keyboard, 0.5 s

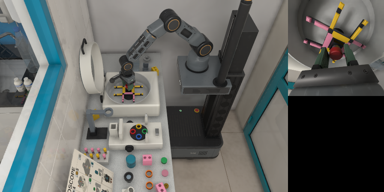R -107 1097 1066, 0 100 0, -64 0 77, 44. Base. Camera 1228, 0 75 67, 100 0 0

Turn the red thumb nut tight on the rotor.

> q59
